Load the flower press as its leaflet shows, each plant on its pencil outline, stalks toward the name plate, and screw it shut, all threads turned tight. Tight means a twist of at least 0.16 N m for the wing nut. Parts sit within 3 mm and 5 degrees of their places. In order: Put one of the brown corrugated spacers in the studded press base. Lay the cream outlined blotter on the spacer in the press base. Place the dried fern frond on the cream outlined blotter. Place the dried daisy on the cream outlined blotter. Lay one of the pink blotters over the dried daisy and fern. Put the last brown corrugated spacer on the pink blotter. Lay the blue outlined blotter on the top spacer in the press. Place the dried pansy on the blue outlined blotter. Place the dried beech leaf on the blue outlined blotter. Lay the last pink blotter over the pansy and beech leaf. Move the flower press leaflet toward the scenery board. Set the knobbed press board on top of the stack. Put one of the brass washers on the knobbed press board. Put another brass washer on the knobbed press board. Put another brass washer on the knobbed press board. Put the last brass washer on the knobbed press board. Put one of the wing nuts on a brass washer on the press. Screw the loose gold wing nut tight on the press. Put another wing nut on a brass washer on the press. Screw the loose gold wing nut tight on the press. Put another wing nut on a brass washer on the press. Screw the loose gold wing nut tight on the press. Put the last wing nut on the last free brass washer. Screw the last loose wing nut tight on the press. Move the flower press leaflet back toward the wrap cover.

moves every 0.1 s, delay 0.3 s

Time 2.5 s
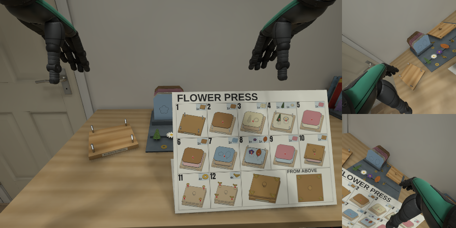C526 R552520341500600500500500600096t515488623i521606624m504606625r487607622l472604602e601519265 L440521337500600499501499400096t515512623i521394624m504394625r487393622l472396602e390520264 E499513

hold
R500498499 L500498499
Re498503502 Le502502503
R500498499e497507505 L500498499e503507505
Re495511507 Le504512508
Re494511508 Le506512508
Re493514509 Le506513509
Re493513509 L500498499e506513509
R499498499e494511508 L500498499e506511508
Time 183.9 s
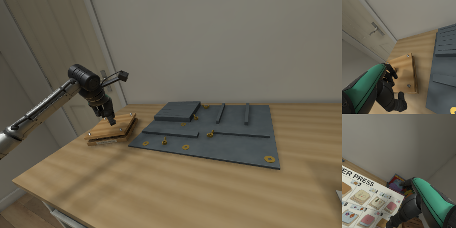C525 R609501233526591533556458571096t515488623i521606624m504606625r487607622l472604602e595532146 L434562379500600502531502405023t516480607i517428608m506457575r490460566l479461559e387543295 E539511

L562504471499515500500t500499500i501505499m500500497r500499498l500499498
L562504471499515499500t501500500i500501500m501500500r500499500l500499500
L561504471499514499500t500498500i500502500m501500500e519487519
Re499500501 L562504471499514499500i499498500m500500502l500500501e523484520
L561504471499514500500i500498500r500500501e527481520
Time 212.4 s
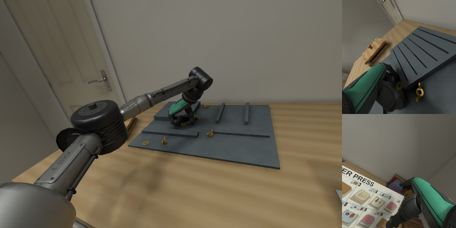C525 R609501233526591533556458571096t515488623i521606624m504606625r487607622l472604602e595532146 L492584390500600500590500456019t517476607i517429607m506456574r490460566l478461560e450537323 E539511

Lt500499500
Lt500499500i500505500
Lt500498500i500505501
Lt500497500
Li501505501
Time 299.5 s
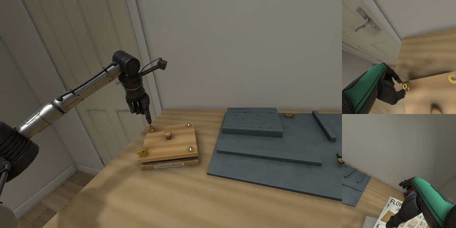C525 R610502233526591533556458571096t515488623i521606624m504606625r487607622l472604602e595533145 L462563377511598482547479414009t515470624i515436625m507457574r490460566l478461560e406533311 E539511

L500517499499487501500e505499503
Re501502501 L500513501499520501500
L501505501500546500500
L501501501500560500500e475510487
L502498501500564500500i500499500
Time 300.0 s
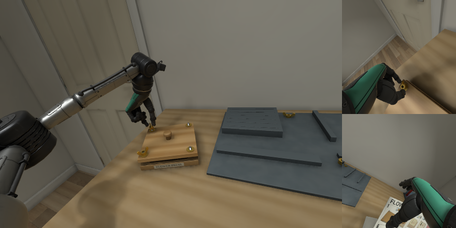C525 R610502233526591533556458571096t515488623i521606624m504606625r487607622l472604602e595533145 L463568377517598488580479443009t515470624i515436625m507457574r490460566l478461560e411532314 E539511

L502499501501564500500t499495499i501504499m500500499r500500499l500500499
L502499500501564500500t499490498i501508498m500500497r500500497l501500497
L503499500501564500500t499488497i502511497
L503499499501564500500m500500497r500500497l501499497
L502499499501564499500t499494498i501505499m500500497r500500497l501499497
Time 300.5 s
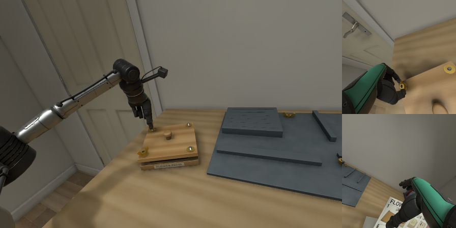C525 R610502233526591533556458571096t515488623i521606624m504606625r487607622l472604602e595533145 L463569377498598479490479403007t517469624i516438625m507456573r490460565l478461559e401537308 E539511

L501499498500563499500t498501500i500502500m500500497e508496507
Re502502503 L501499497500563500500t498504501i499500500m500500497r500500497l500500498
L501499497500564500500t497505501i499499500m500500497r500499498l500499498e520492514
L501501497500564500500t498505501i500499500m500500499l500499500
L500499497500564500500t498506502i500499501m500500501r500499501l500500501
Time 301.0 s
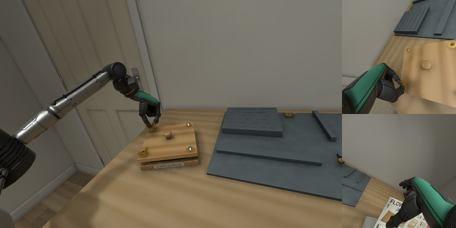C525 R610502233526591533556458571096t515488623i521606624m504606625r487607622l472604602e595533145 L463568377480598492410479463000t518461622i516440624m507456568r490460560l479460555e403536310 E539511

L498501497500564500500m500500503r500500502l500501502e535493518
L498501497499560500500t497506502i500499501r500500503l500501502
L499500499499540500500i500499500m499500503r500500503l500501502
Ll500500502
L499500500m500500502r500500502
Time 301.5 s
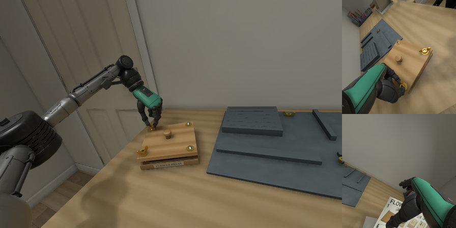C525 R610501233526591533556458571096t515488623i521606624m504606625r487607622l472604602e595533146 L463568376484598514424479562003t518465623i515438625m507456569r490459561l479460555e417532317 E539511

hold
Lt498502500m500500501l501500501
L501497500500488500500m500500501
L501493501500466500500e482498493
L501489502500447500500t498498500i500502500m500500501r500500501e473498489
L500488503500440499500t499501500i500499500m500500502r500500502l500500502
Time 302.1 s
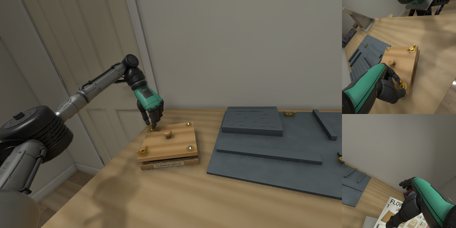C525 R610502233526591533556458571096t515488623i521606624m504606625r487607622l472604602e595533146 L463568376486598515434479572007t517469624i515437625m506457572r490459564l479460558e419532318 E539511

L500489503500439499500
L499491503500439499500
L499495502500439499500
L498498502500439499500
L498499502500439499500
